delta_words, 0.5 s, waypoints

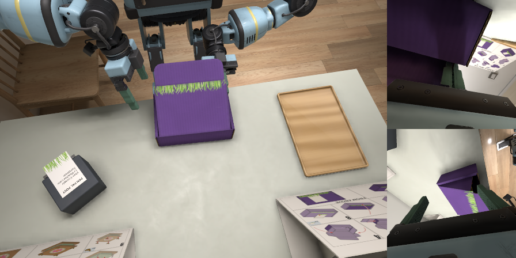R -159 597 398, 22 94 -24, 8 23 97, 110. L 85 685 449, 14 4 -99, 99 8 14, 2. Base. Camera 784, -1 91 42, 100 2 0

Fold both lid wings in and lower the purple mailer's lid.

R right 105 up 13 away 27 tipaway 8 ccw 12 tipleft 4 L right 0 tipaway 0 close 1 B500500500
